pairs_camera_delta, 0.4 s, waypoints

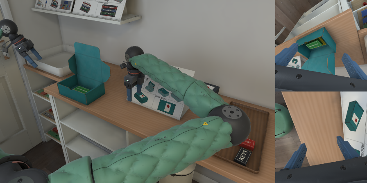R -16 17 1022, -1 85 52, 54 -43 72, 76. L -561 -170 1132, 45 72 52, -21 -48 85, 110. Base. Camera 661, 1 -86 -51

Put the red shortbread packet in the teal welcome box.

R: position x=+143 y=+33 z=-49 rotation rx=-0.4 ry=+0.6 rz=-0.1 | L: position x=+0 y=+0 z=+0
